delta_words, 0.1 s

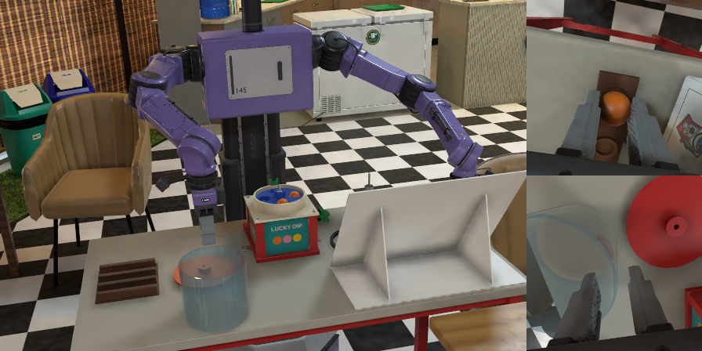R -158 612 1225, 0 100 0, -19 0 98, 30. L 490 742 1462, 0 100 -1, 19 -1 -98, 29. Base. Camera 770, -2 36 93, 100 5 0

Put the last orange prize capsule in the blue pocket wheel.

R right 0 L left 10 up 28 tipaway 0 close 9 B500500500
